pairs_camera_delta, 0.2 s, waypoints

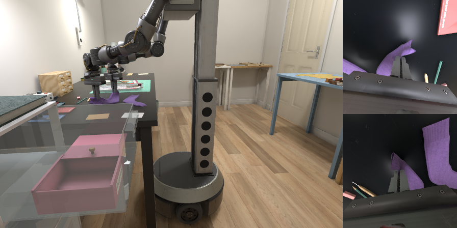R -377 -154 1302, 1 95 32, 96 8 -27, 4. L -428 -98 1130, 1 95 32, -96 -8 27, 2. Base. Camera 1074, -1 -95 -32

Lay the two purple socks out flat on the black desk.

R: position x=+10 y=-39 z=-19 rotation rx=-0.3 ry=-1.0 rz=+3.2 grip=+2 | L: position x=+25 y=-40 z=-18 rotation rx=-0.1 ry=+0.1 rz=-0.2 grip=-2 | base forward=+0 left=+0 turn_left=+0.0
